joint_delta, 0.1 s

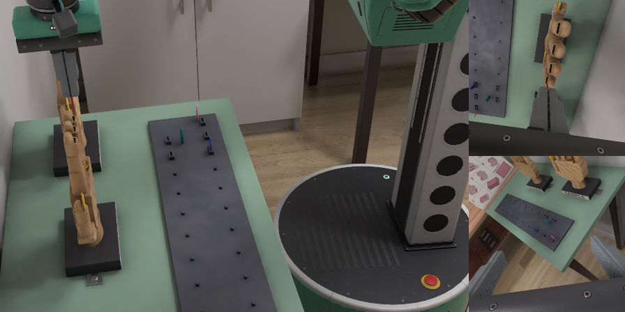R joints 89 44 -74 134 -104 50 -125, 457 8 261, 31 77 -55, 75 -56 -36, 110. L joints -49 136 42 67 122 -87 -74, 674 474 267, 0 0 -100, 99 11 0, 1. Torso joints 549. Base. Camera 515 1314 787, -7 -78 -62, -100 9 0

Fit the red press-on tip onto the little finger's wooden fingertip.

L502492497521490520511499
